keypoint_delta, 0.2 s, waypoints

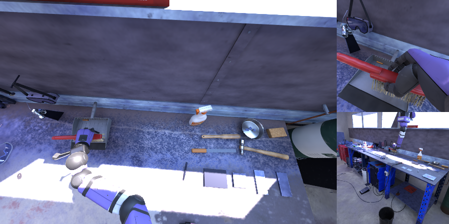R -515 704 116, -49 86 10, -1 -12 99, 30, tips 14 20 122, 24 64 123, 4 64 122, -12 64 120, -28 93 103. Base. Head 5 69. Camera 1712, 0 93 36, 100 0 0

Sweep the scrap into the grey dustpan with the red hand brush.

R541497481500498515500502485t505543481i496478492m500486495r501493498l500500500 B500500500
